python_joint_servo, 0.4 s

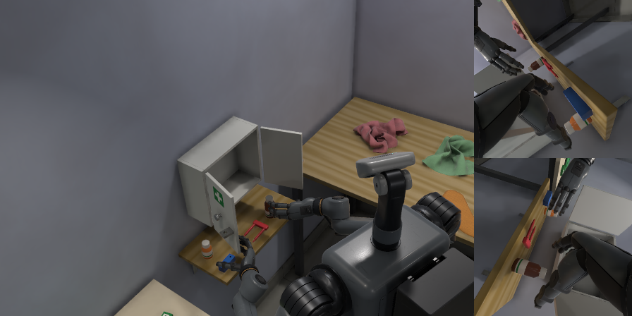R joints 12 39 -37 86 -23 6 -10, 655 -163 103, 93 -5 -37, 9 99 11, 96, tips 17 -13 122, 29 106 123, 6 107 125, -18 107 121. L joints 6 23 -30 79 -109 -7 46, 625 112 60, 94 30 -17, -29 95 10, 96, tips 17 13 122, 29 -106 123, 6 -107 125, -18 -107 121. Torso joints 712. Base. Camera -504 701 1501, 68 -40 -62, -56 -82 -9
right.servo_j([0.212, 0.675, -0.652, 1.500, -0.406, 0.098, -0.173])
right.gripper.move(0.096)
right.move_thumb(0.017, -0.013, 0.122)
right.move_index(0.029, 0.106, 0.123)
right.move_middle(0.006, 0.107, 0.125)
right.move_ring(-0.018, 0.107, 0.121)
left.servo_j([0.105, 0.403, -0.526, 1.387, -1.908, -0.123, 0.795])
left.gripper.move(0.096)
left.move_thumb(0.017, 0.013, 0.122)
left.move_index(0.029, -0.106, 0.123)
left.move_middle(0.006, -0.107, 0.125)
left.move_ring(-0.018, -0.107, 0.121)
torso.move(0.712)
base.move(0.000, 0.000, 0.000)

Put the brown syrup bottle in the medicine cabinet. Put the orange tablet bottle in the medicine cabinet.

right.servo_j([0.391, 0.695, -0.809, 1.250, -0.386, 0.299, -0.193])
right.move_index(0.029, 0.106, 0.124)
left.servo_j([0.245, 0.503, -0.568, 1.282, -1.766, -0.024, 1.012])
left.move_index(0.029, -0.106, 0.124)
